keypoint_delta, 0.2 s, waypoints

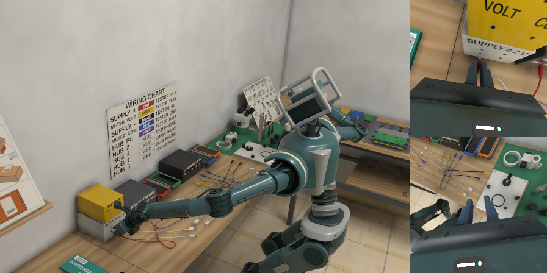R 449 828 1978, -67 74 -5, -7 1 100, 26. L -307 1044 1287, -56 75 35, 54 0 84, 9. Base. Camera 1087, 2 43 90, 100 -4 0

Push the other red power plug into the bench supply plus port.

R500500500 L496499502494499493504499508 B500500500
